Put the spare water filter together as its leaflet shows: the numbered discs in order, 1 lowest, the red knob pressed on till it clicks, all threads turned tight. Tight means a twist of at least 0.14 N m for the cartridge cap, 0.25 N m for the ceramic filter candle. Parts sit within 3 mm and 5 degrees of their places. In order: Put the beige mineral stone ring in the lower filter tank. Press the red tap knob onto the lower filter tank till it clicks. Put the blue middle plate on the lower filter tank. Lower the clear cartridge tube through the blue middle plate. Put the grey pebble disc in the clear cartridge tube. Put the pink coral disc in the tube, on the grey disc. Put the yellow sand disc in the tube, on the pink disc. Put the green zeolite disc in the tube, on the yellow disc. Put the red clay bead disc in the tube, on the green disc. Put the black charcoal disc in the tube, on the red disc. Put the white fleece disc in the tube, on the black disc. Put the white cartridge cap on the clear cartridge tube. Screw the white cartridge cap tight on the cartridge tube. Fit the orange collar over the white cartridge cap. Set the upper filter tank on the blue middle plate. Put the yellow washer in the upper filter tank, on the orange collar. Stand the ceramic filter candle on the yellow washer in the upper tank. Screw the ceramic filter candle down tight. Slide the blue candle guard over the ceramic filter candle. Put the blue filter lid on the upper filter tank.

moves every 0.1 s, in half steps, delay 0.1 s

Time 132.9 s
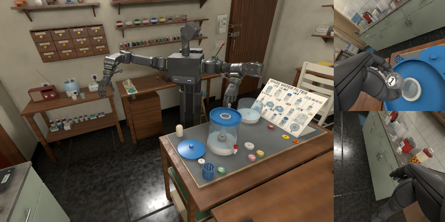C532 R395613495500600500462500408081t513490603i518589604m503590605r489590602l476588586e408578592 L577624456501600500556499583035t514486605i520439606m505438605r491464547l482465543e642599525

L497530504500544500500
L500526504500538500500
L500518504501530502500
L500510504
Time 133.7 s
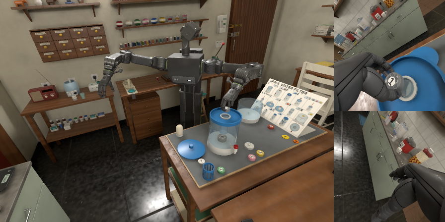C532 R395613495500600500462500408081t513490603i518589604m503590605r489590602l476588586e408578592 L576630456500600501578500562035t513486604i520439606m505438605r491464547l482465543e642600525

L502514504
L503528505499500503500
L503536505
L503534505
L502530504
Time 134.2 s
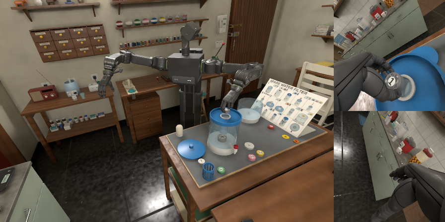C532 R395613495500600500462500408081t513490603i518589604m503590605r489590602l476588586e408578592 L576634456499600500578501562035t513486604i520439606m505438605r491464547l482465543e643601526

L502526504
L501518502
hold
hold
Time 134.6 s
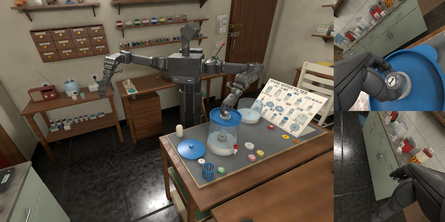C532 R395613495500600500462500408081t513490603i518589604m503590605r489590602l476588586e408578592 L577638456499600500578501562035t513486604i520439606m505438605r491464547l482465543e644601527

hold
hold
L499498503t500493499i499504499m500504499
L499496503t500499500i500501500m500501500
Lt500501500i500499500m500499500
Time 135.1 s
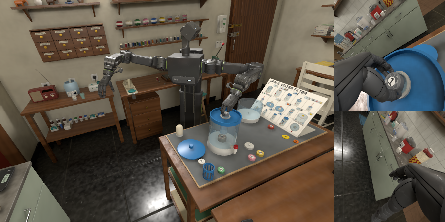C532 R395613495500600500462500408081t513490603i518589604m503590605r489590602l476588586e408578592 L577639456499600500578501562036t513487604i520439605m505438605r491464547l482465543e644601527

L499494503t500501500i500498500m500498500
L501478502t500501500i500497500m500497500
L503462501t500502500i500497500m500497500
L519456488500496500500t500507500i500490500m500492500r500502502l500500502
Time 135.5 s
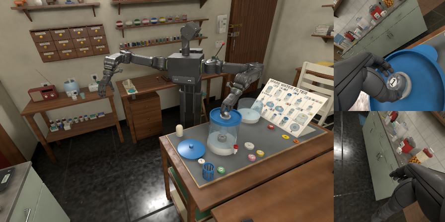C532 R395613495500600500462500408081t513490603i518589604m503590605r489590602l476588586e408578592 L576637456499600500578501562040t513489605i520437606m505436605r491464547l482465543e643601527

L537462472500492500500t500508500i500489500m500490500r501503503l500501503
L567474451500486500500t500506500r500501505l500502505
L590486434500482500500r500500504
L606504426499480498500r500500503l500500503
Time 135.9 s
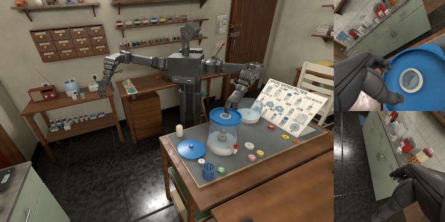C532 R394613495500600500462500408081t513490603i518589604m503590605r489590602l476588586e408578592 L583632451498600500575501566058t513496605i520426606m505426605r492466551l482467547e643601526

L611524426499480498500l501500501
L607550432499480498500r500500502l501500501
L597576440499480498500t500499500l501500501
L581600452498480496500r500500502l500500501
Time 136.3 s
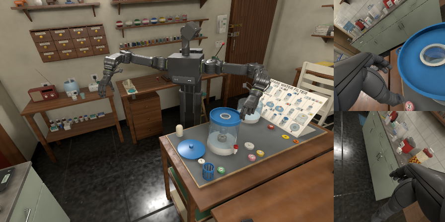C532 R395613495500600500462500408081t513490603i518589604m503590605r489590602l476588586e408578592 L600636439498600501568501573059t513497605i520425606m505425605r492466554l482467549e642601524

L567618464498480496500l500500501
L549632473498482496500
L537638479498482496500
L526642480498484496500e480528474
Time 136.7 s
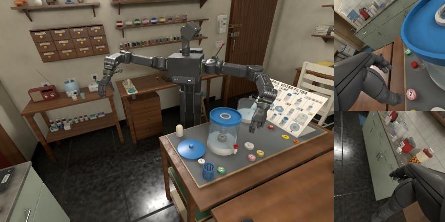C532 R395613495500600500462500408081t513490603i518589604m503590605r489590602l476588586e408578592 L610655433499600501560500580058t513496605i520425606m505425605r492466555l482467550e641604523

L519642479499484498500e472534467
L513640478499486498500e463542458
L512634476499486498500
L510612479498488496500
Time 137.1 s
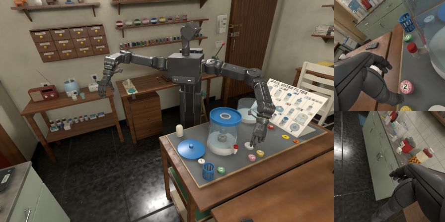C532 R395613495500600500462500408081t513490603i518589604m503590605r489590602l476588586e408578592 L613677429499600501553500585058t513496605i520425606m505425605r492466555l482467550e637609518

L506586486
L503554492
R500498504 L499528498497498499500
L498510501
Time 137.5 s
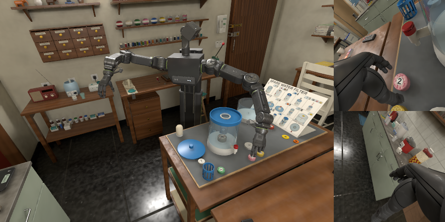C532 R395613494500600500462500408081t513490603i518589604m503590605r489590602l476588586e408578592 L614690426500600500550499587058t513496605i520425606m505425605r492466555l482467550e632616513

hold
hold
hold
L494508496t500497500i500503500m500503500
L488518490501500502500t500495500i500501500m500502500
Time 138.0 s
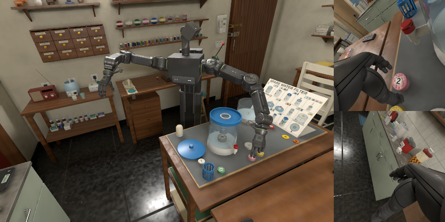C532 R395613495500600500462500408081t513490603i518589604m503590605r489590602l476588586e408578592 L614691426500600500549500587058t513496605i520425606m505425605r492466555l482467550e631617513

L488530490t500498500
L492536493t500498500i500501500m500501500
L496534497t500493500i499504500m500504500r500500499l500500499
L498526501t500499500i500499500m500501500r500500501l501500500
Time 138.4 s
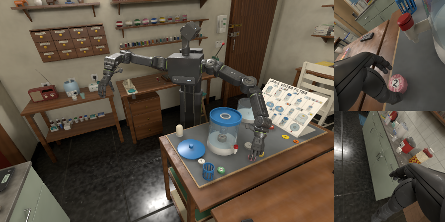C532 R395613495500600500462500408081t513490603i518589604m503590605r489590602l476588586e408578592 L613696424500600500549500587053t513493605i520427606m505428605r492466555l482467550e628620511

Lt499501500i500501500
Lr500500501
hold
Lt500501500
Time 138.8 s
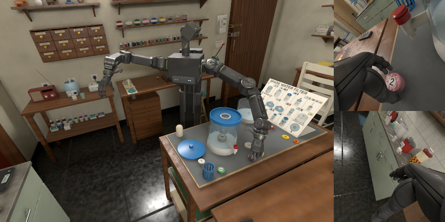C532 R395613495500600500462500408081t513490603i518589604m503590605r489590602l476588586e408578592 L613699424500600500549500587051t512492605i520429606m505429605r492466556l483467550e626622510

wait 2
L499500503t500495500i500504500m501505500
hold
Li500504500m500505500
L501500502t500496500i500505500m500505500
Lt500496500i500505500m500505500
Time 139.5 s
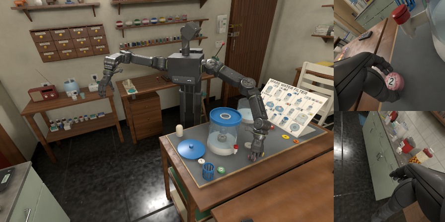C532 R395613495500600500462500408081t513490603i518589604m503590605r489590602l476588586e408578592 L612699424500600500549500587043t513488605i520432606m506433605r492466556l483467550e626622510

Lt500496500i500505500m500505500
Lt500501500i500506500m500500499
Lt500497499i500502499m500502499r500500499
Lt501491499i499503499m500504499r500500498l500500499
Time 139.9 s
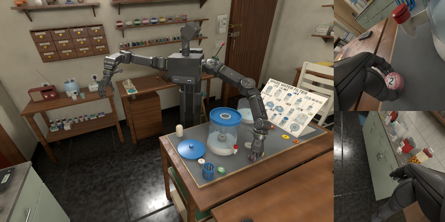C532 R395613495500600500462500408081t513490603i518589604m503590605r489590602l476588586e408578592 L613699424500600500549500587038t513487605i520437606m505436606r492466556l483467550e626623510

L499498503t501486498i499504499m500506499r500500497l500500498
Lt501490498m500504499
Lt501490499m500505499r500500497l500500498
Ll501500498
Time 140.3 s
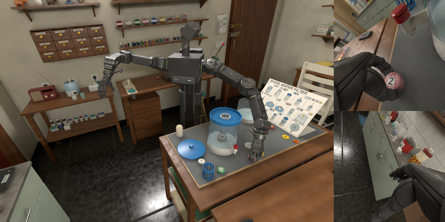C532 R395613495500600500462500408081t513490603i518589604m503590605r489590602l476588586e408578592 L613699424500600500549500587036t513486604i520437605m506437605r492466553l482467548e626623510

L499494503r500500498
L499476503r500500498l500500498
L498452501500504500500
L496418500500510500500t500490498r500500498l500500498
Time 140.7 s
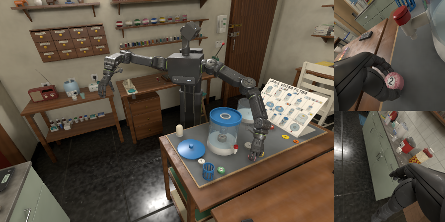C532 R395613495500600500462500408081t513490603i518589604m503590605r489590602l476588586e408578592 L612698424500600500549500587036t513486605i520437605m506437605r492467551l482467546e627622510

L490388498500516500500
L486366498500520500500e523442506
L480356501500522500500t500489498i500506499m500506498r500499499l500499499
L476352505500520500500t501488498m499507498
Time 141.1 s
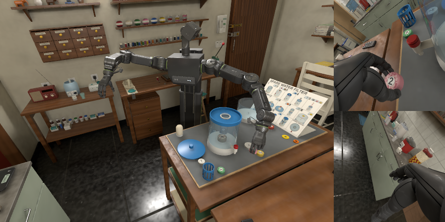C532 R395613495500600500462500408081t513490603i518589604m503590605r489590602l476588586e408578592 L611681423500600500557500582036t513486604i520437605m506437605r492467549l482467544e631615512

L471352510500520500500t501486498i499507499r500499499
L468352516500520500500l500499499
L463354521500520500500m500507498r499499499
L456358529500518500500
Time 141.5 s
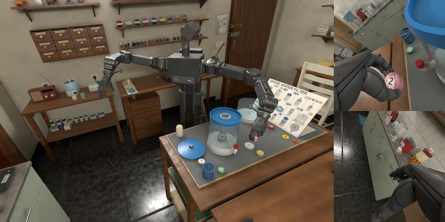C532 R395613495500600500462500408081t513490603i518589604m503590605r489590602l476588586e408578592 L606657425500600500565500576036t512485604i520438605m505437605r492466548l482466543e634607514

L449364537500516500500
L439374551502516499500
L428388566503514501500
L419412584501514502500
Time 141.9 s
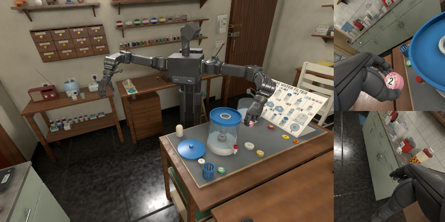C532 R395613495500600500462500408081t513490603i518589604m503590605r489590602l476588586e408578592 L598636431501600500572500569036t512486604i520438605m505437605r491465547l482465543e636602516

L413438598501512502500
L412470605501512502500
L415498608503510501500
L430514592503508501500
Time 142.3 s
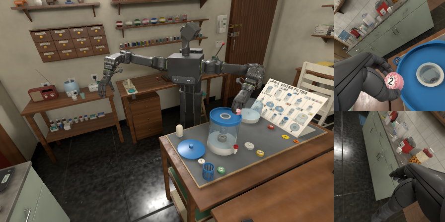C532 R395613495500600500462500408081t513490603i518589604m503590605r489590602l476588586e408578592 L585627445500600499576500565036t512486604i520438605m505437605r491465547l482465543e640600521

L447522572501506502500
L465518547501504502500
hold
Lt500489498i500506499r500499499
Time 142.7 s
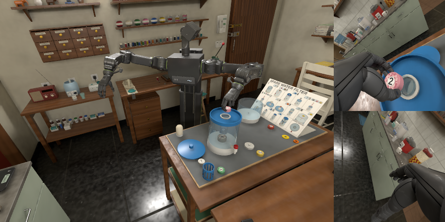C532 R395613495500600500462500408081t513490603i518589604m503590605r489590602l476588586e408578592 L577630456501600500578500562036t512486604i520438605m505437605r491465547l482465543e642600525

Lt500491499i500505499m500505499
hold
hold
L500512504501500502500i499504500
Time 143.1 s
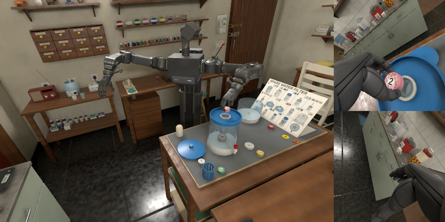C532 R395613495500600500462500408081t513490603i518589604m503590605r489590602l476588586e408578592 L576630456500600500578500562036t512486605i520438605m505437605r491464547l482465543e643600525

L503526505499500503500
L503536505
L502536504
L501532502
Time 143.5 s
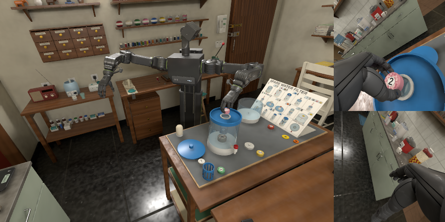C532 R395613495500600500462500408081t513490603i518589604m503590605r489590602l476588586e408578592 L576634457499600500578501562036t512486605i520438606m505437605r491464547l482465543e643601526

L501526502
L499518503
hold
hold
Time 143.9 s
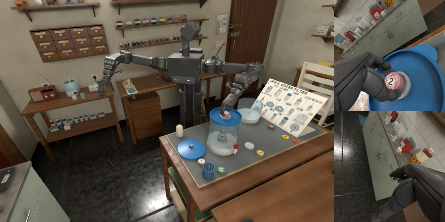C532 R395613495500600500462500408081t513490603i518589604m503590605r489590602l476588586e408578592 L576639457499600500578501562036t512486605i520438606m505437605r491464547l482465543e644601527

hold
hold
L501496502t501495499i500502499m500503499
Lt500499500i500501500m500501500
Lt500501500i500499500m500499500
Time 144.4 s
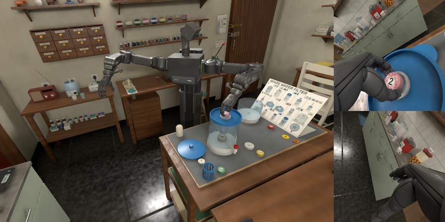C532 R395613495500600500462500408081t513490603i518589604m503590605r489590602l476588586e408578592 L576639457499600500578501562037t512487604i520438606m505437605r491464547l482465543e644601527

L501494502t500501500i500498500m500498500
L499478503t500502500i500497500m500497500
L503460501t500503500i500497500m500497500
L521456489500492500500t500508500i500490500m500492500r500501503l500500502
